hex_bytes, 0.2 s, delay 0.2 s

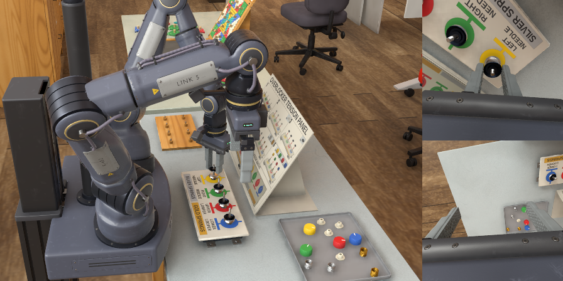R 66 570 945, 0 100 0, -12 0 99, 110. L 22 907 1459, 0 100 0, -74 0 67, 29. Base. Camera 1839, 1 49 87, 100 -1 0

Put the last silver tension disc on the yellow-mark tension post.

8008008008008008000007F8801816800800800A50800800800
